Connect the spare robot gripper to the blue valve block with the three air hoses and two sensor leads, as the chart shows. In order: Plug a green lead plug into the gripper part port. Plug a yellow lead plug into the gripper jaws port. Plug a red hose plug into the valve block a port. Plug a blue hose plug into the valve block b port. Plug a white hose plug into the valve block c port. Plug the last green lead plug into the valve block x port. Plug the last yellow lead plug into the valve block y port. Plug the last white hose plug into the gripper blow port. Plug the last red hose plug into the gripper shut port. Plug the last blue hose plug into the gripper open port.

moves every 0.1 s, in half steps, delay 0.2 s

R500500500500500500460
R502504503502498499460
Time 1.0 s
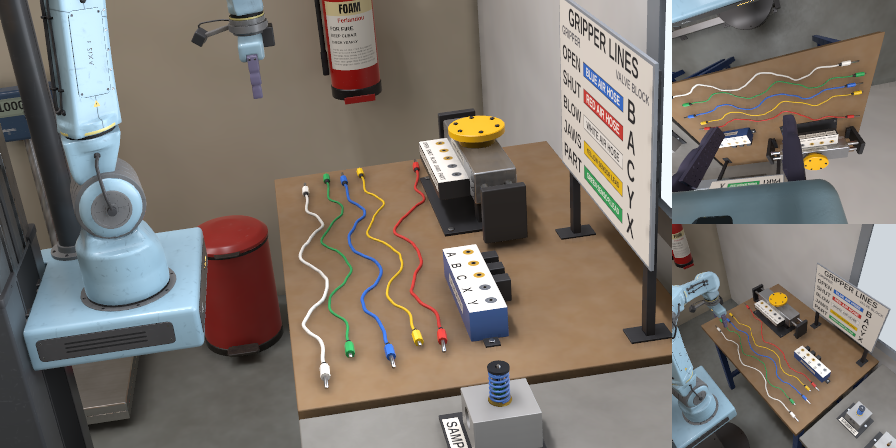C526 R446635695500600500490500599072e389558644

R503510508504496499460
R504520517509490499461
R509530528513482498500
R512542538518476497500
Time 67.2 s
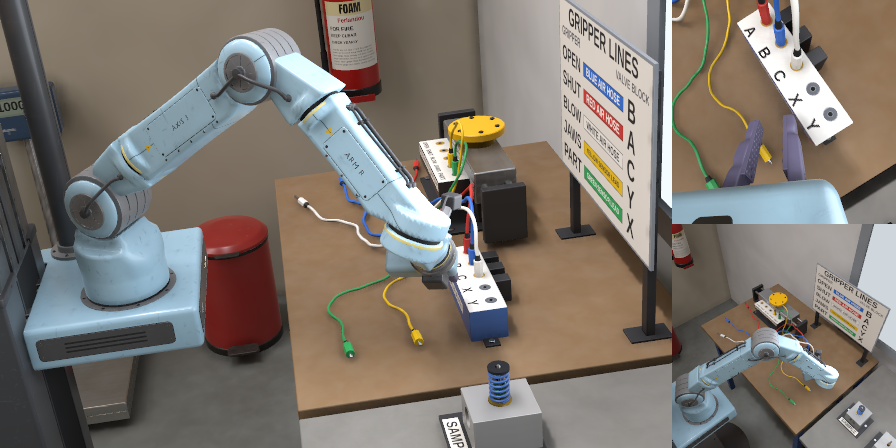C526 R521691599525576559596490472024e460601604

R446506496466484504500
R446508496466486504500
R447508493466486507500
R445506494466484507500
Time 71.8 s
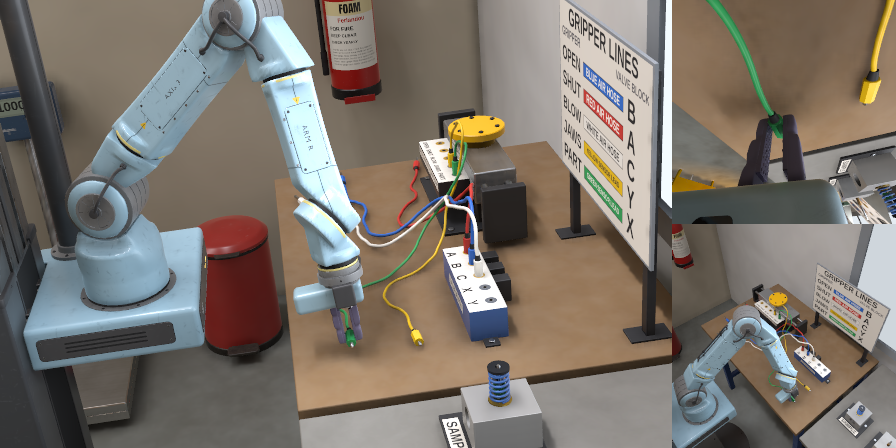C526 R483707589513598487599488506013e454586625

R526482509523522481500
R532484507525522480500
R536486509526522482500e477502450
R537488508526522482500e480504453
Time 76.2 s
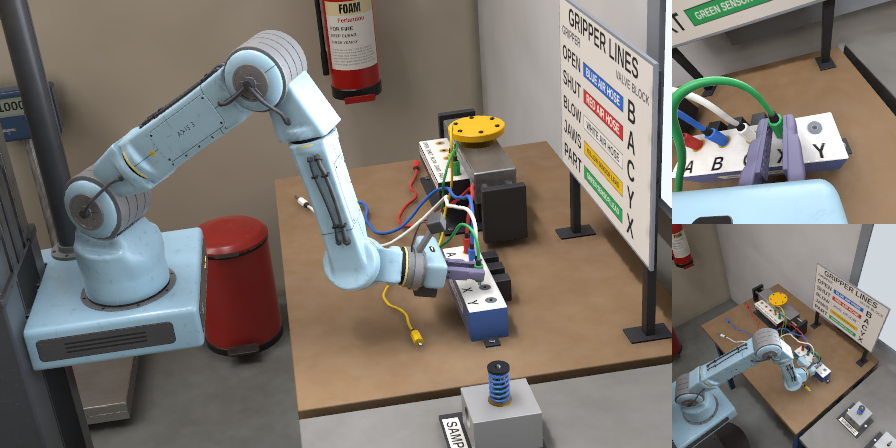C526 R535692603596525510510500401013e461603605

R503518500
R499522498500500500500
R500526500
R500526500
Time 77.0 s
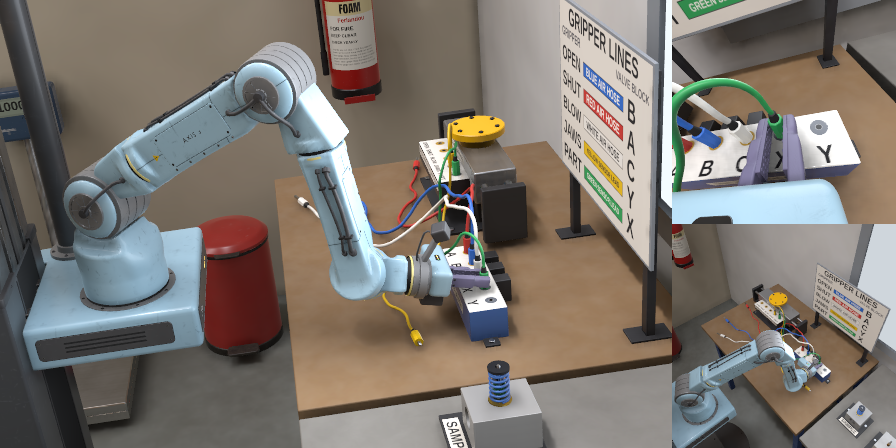C526 R537696603597523510510500401013e464607604

R500502500
hold
hold
hold
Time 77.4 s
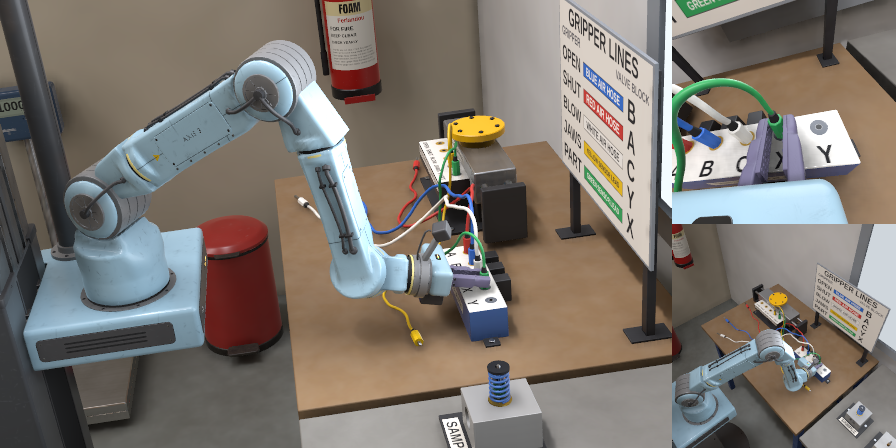C526 R537696603596525510510500401013e464607605

R500502500500500500510
hold
hold
hold
R496498501
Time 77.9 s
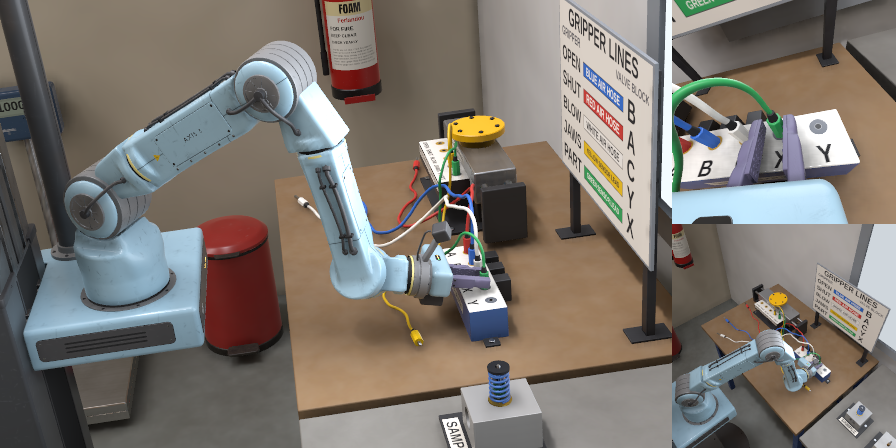C526 R537696603596525510510500401024e464607605

R491496497
R478494493498500501500
R463492492498498504500
R453490492495494506500
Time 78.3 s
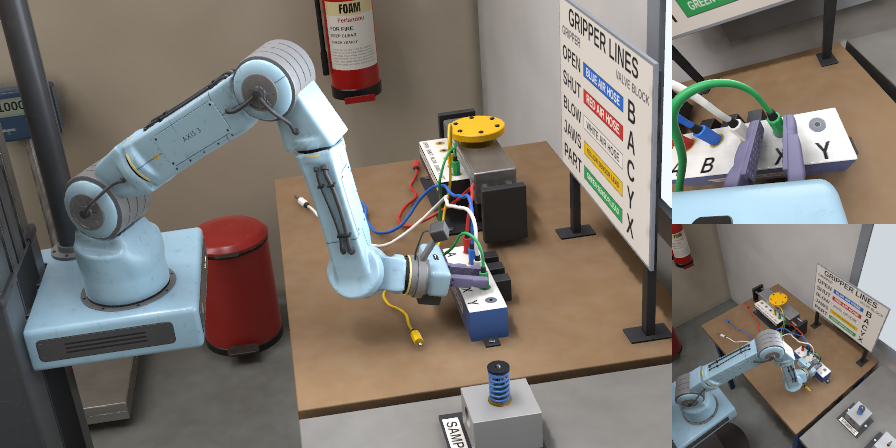C526 R534696603596525510510500401024e463606604

R451486493489490508500
R458486495484484511500e475464506
R468486500479480515500e476462514
R474488498477478519500
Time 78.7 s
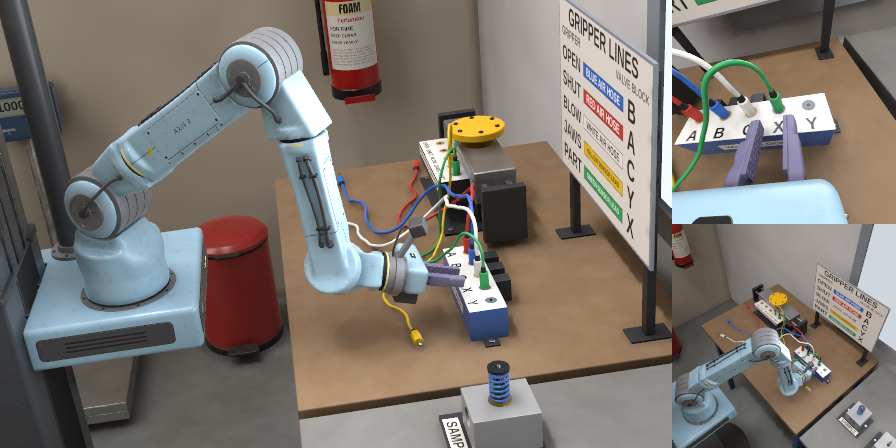C526 R525693601594532515518493402024e458599604

R478488500475476520500
R478488500477478519500
R476488500477478519500
R477488499477478519500
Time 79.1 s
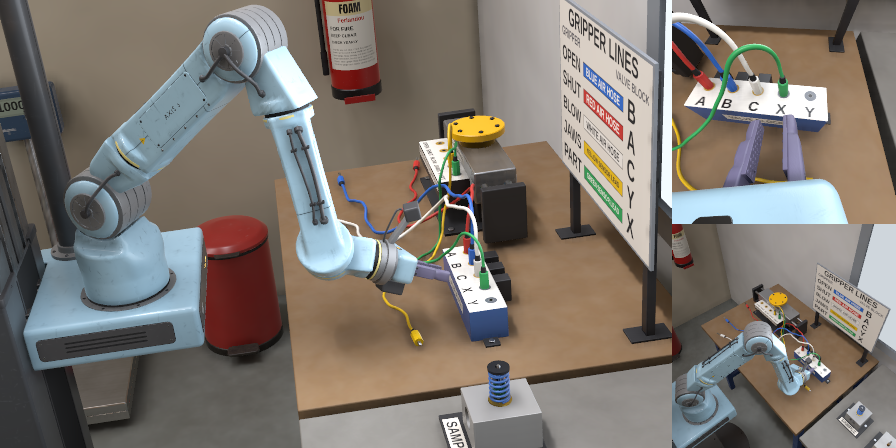C526 R520691601586546522534480408024e455593609

R477486499475478520500
R476486500475476520500
R476488500477476519500
R476490497477478519500
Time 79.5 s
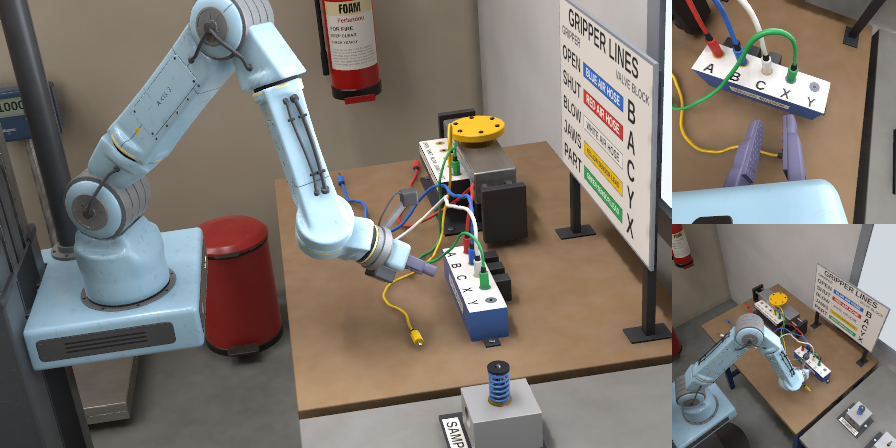C526 R513687601573564526555469422024e449585617

R476488497475478520500
R479490498477478519500
R484496494475478520500
R491504494475476520500
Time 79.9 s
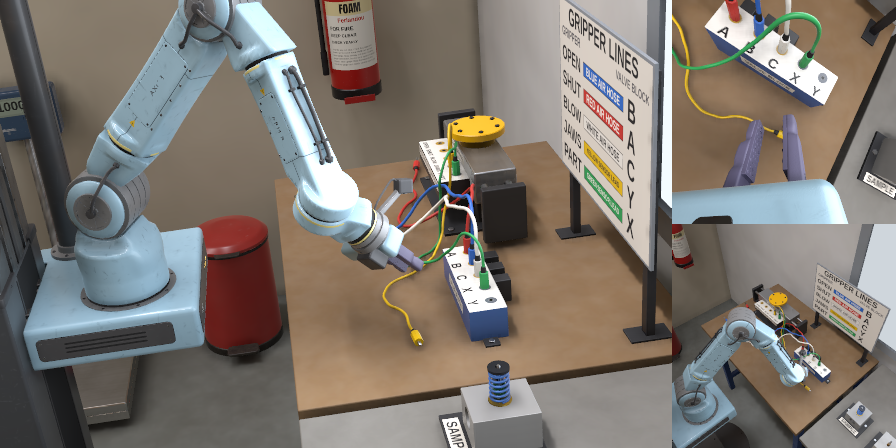C526 R509685600561576524569465437024e446581621

R497514495475476520500
R499524496477478519500
R501526494475478517500
R502528496474478518500
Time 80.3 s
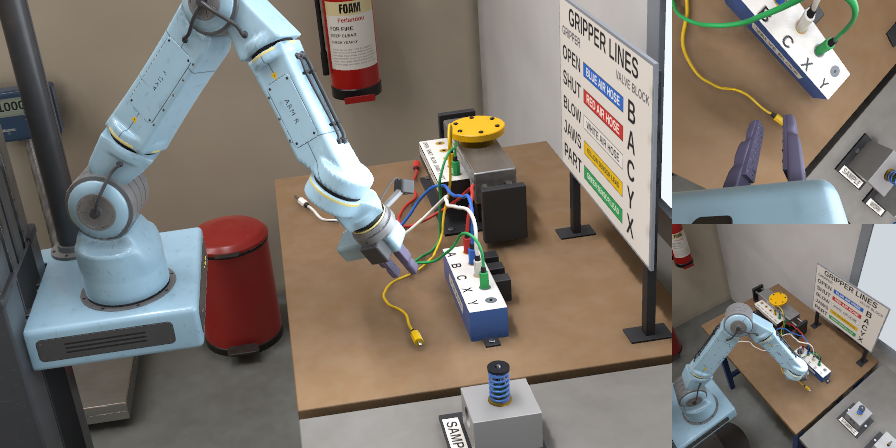C526 R507687598545587518584466457024e447580627

R502528496475478520500
R500530497477478519500
R500528497477478519500
R500528497474478518500
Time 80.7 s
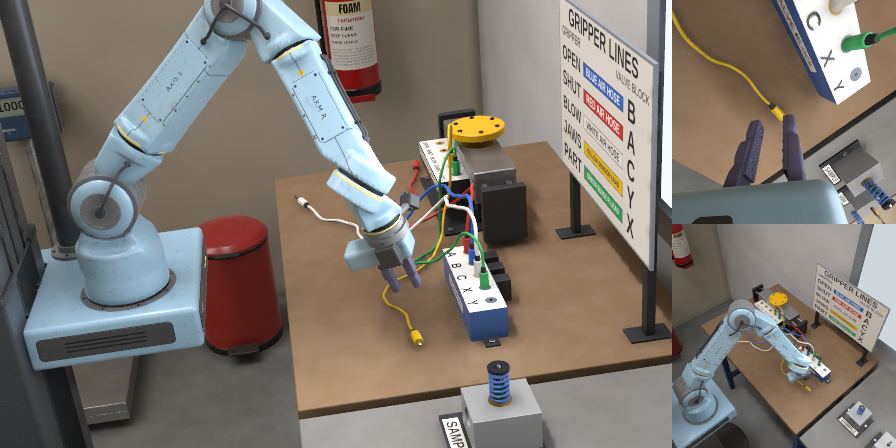C526 R507693597530595507594472479024e454585634

R500528497474478518500
R502528496477478519500
R502528496477478519500
R503526498475478517500
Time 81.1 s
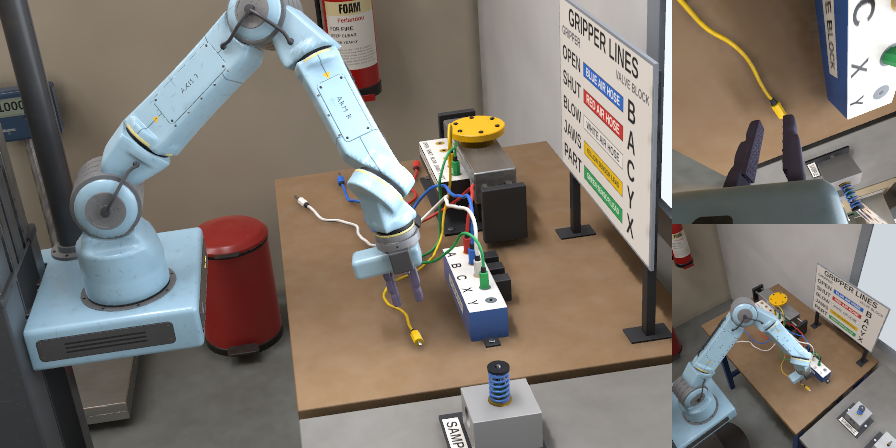C526 R508699597517598493598483499024e460592644

R502522496479480515500
R500516497484486511500
R500510497489492508500
R500506500493496505500
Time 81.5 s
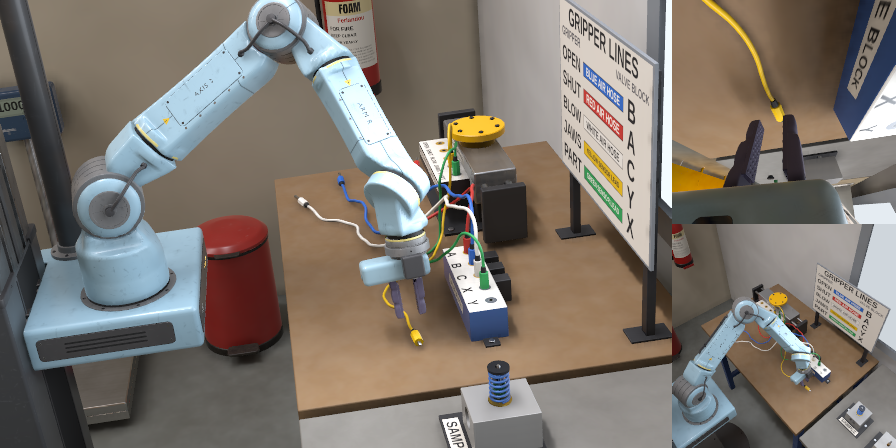C526 R508704596507597478599496517024e466600653

hold
hold
hold
hold
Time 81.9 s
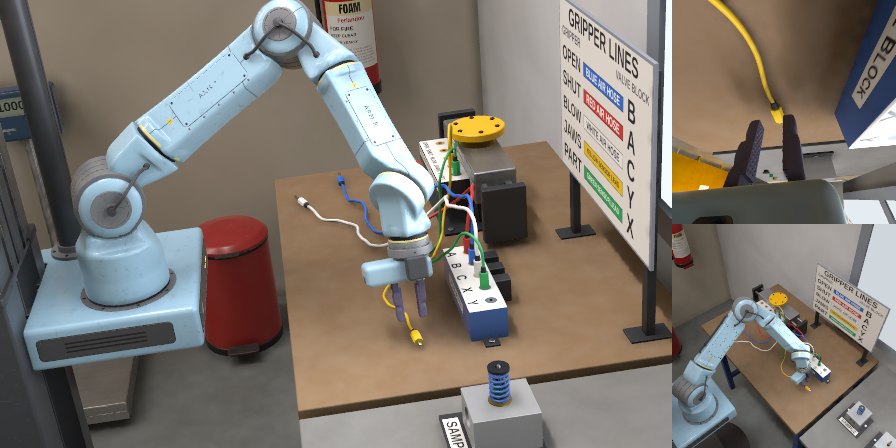C526 R508705596505596474598500520024e467604657

hold
R501504494
R500510490
R501518484
R503524483
R502526486
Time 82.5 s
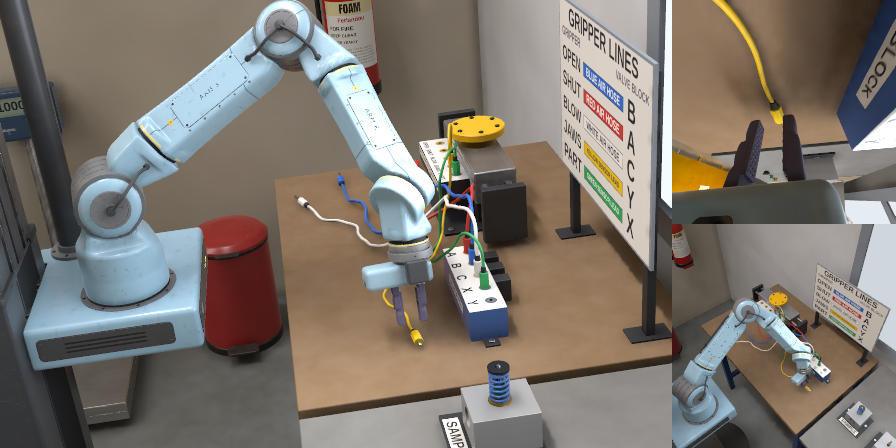C526 R509707594505596474598500519024e468604656

R501522492501500502500
R499514496
R499508498
R500504500
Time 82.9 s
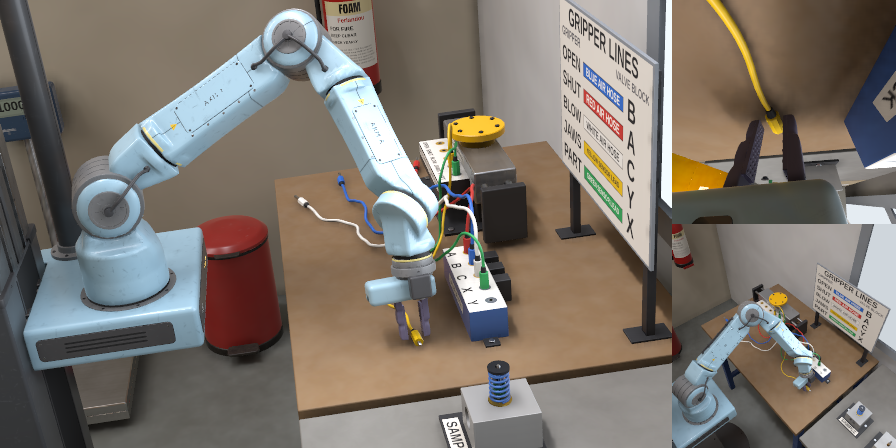C526 R509712592505597475598500519024e471608653

hold
hold
R500500500500500500476
hold
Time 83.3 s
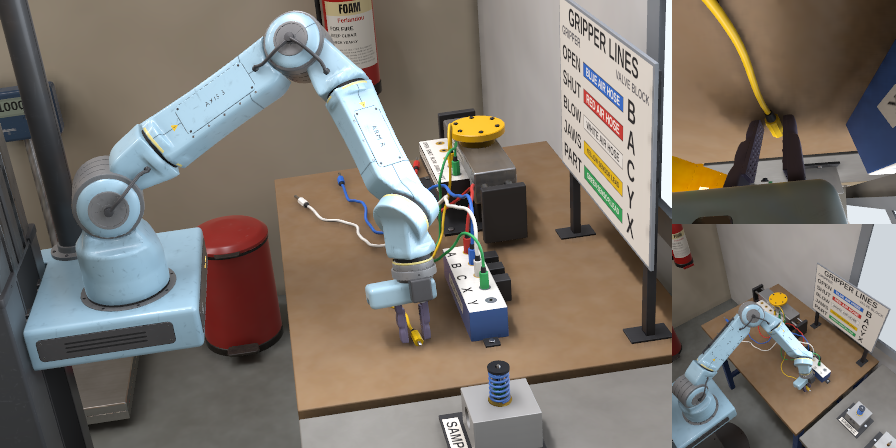C526 R509713592505597475598500519024e471609652

hold
hold
hold
hold
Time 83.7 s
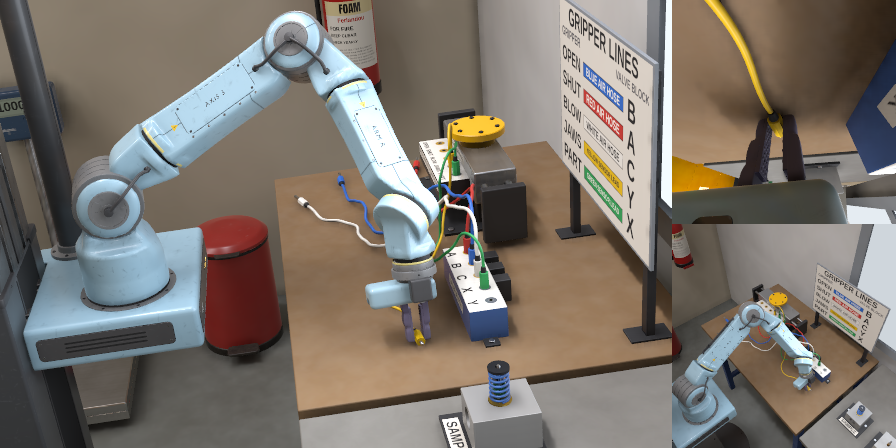C526 R509713592505597475598500519013e471609652

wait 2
R500498500503502498500
R501494502505506494500
R501490502510510490500
R502488503516514489500
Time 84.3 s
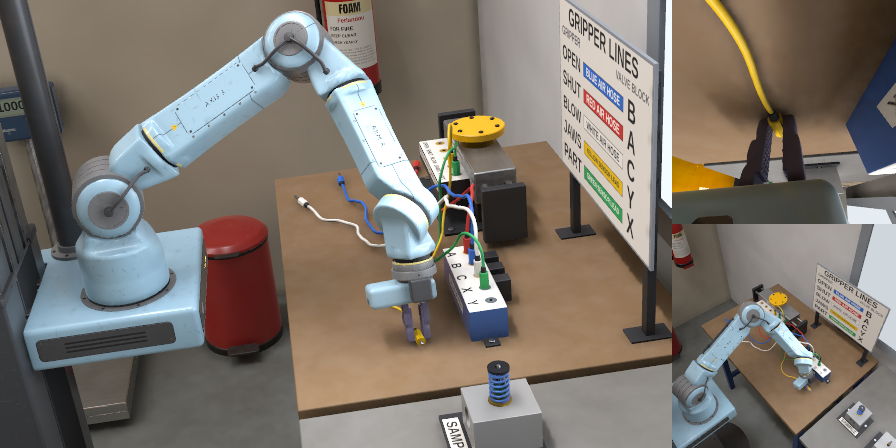C526 R509712592505597476598499518013e471607651

R502484503521518485500
R502480503525522483500
R502478503523522481500
R505480504523522481500
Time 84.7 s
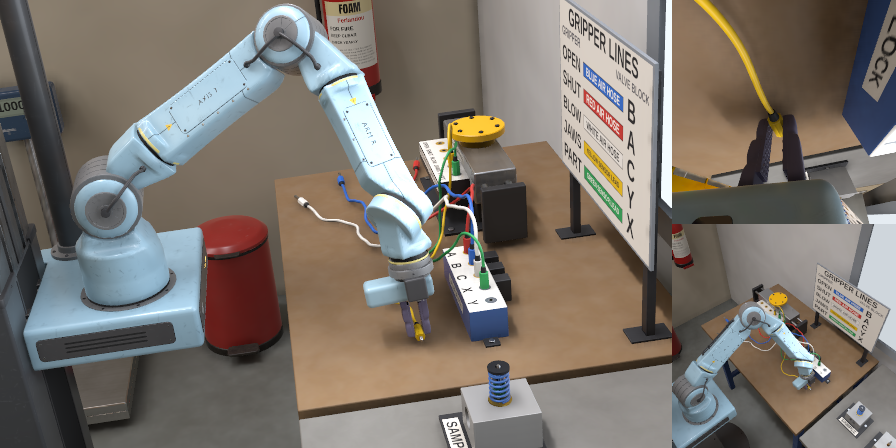C526 R510710592511598486599490508013e468602644

R505480504526522482500
R505480504526522482500
R508480504525522480500
R509480506523522481500
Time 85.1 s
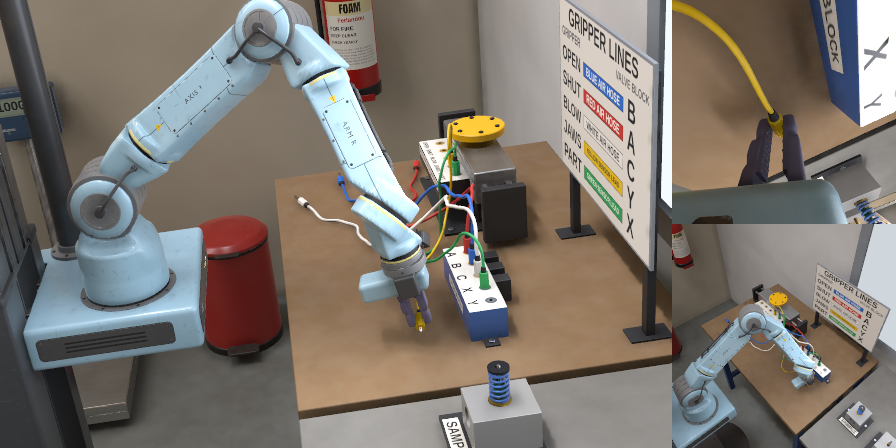C526 R510705593524597501596476488013e463595632

R513480505525522483500
R515482507526522482500e483492465
R516484506525522480500e484494467
R516482506523522481500e485494464
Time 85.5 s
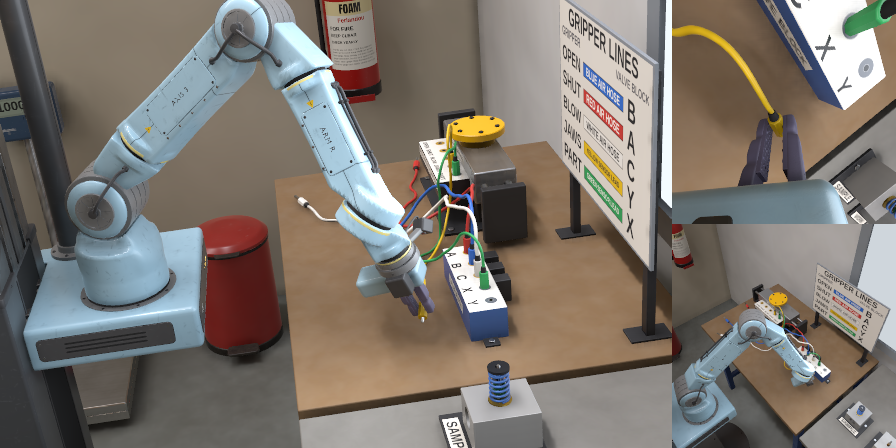C526 R512701594538592513589468466013e457591622

R516482506523522481500
R516482506523522481500
R517482503523522481500
R517482503523522481500
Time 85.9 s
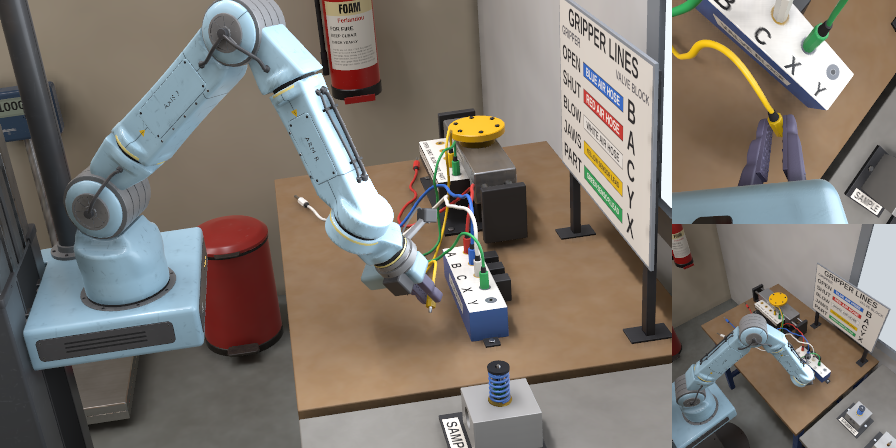C526 R516697596555580522574464443013e453589613

R515482504523520481500
R515482504525520480500
R517482503525522480500
R517486503525524483500
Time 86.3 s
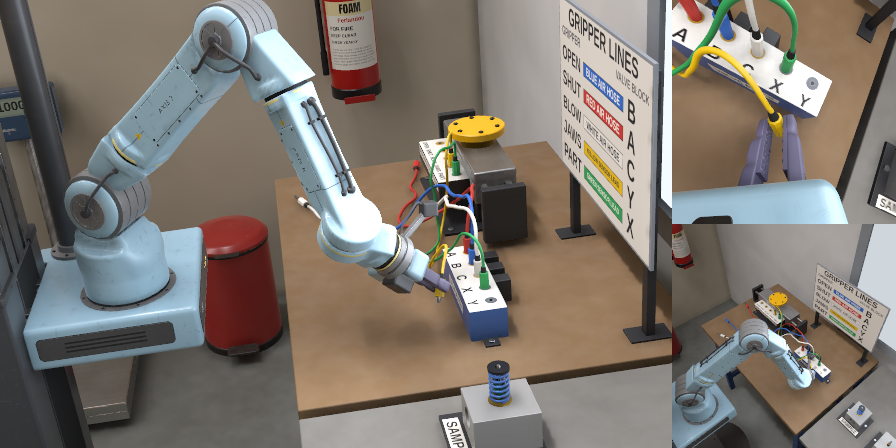C526 R520693597570567526559467426013e451589608

R517490503525522483500
R518496502525522480500e511518488
R520500501523522481500e519524496
R519502503523522481500e520526491
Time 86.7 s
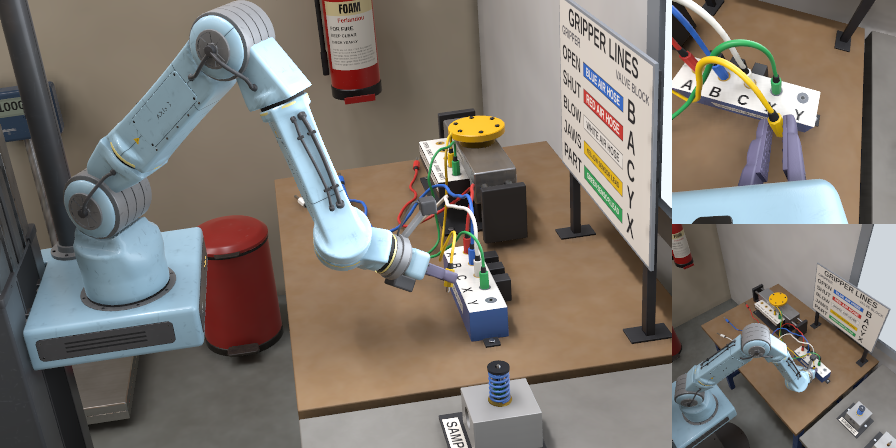C526 R523690598580554524543475413013e451591605

R518504502523522481500
R518506497523522481500
R517504500520520483500
R513502501517518486500
